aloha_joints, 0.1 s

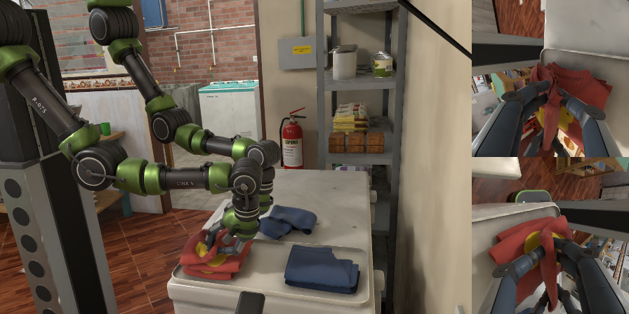R joints -11 24 65 6 -93 -165, 494 -93 91, -71 11 -70, -71 -2 71, 3, tips 0 -14 145, 12 7 148, -12 6 149. L joints -19 28 59 6 -90 -159, 494 24 90, -71 -8 -70, 71 -2 -71, 3, tips 0 13 146, 12 -8 148, -12 -7 148. Torso joints 777. Base. Camera 849 -861 598, -32 90 -30, 95 31 -9
[-0.330, 0.484, 1.034, 0.098, -1.573, -2.778, 0.02, 0.000, 0.013, 0.146, 0.012, -0.008, 0.148, -0.012, -0.007, 0.148, -0.195, 0.420, 1.133, 0.112, -1.618, -2.887, 0.03, 0.000, -0.014, 0.145, 0.012, 0.007, 0.148, -0.012, 0.006, 0.149, 0.777, 0.000, 0.000, 0.000]

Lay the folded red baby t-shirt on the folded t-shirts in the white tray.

[-0.322, 0.521, 0.951, 0.104, -1.545, -2.798, 0.00, 0.000, 0.004, 0.143, 0.012, -0.001, 0.145, -0.012, 0.001, 0.146, -0.193, 0.458, 1.051, 0.114, -1.594, -2.891, 0.00, 0.000, -0.001, 0.140, 0.012, -0.004, 0.142, -0.012, -0.006, 0.143, 0.777, 0.000, 0.000, 0.000]
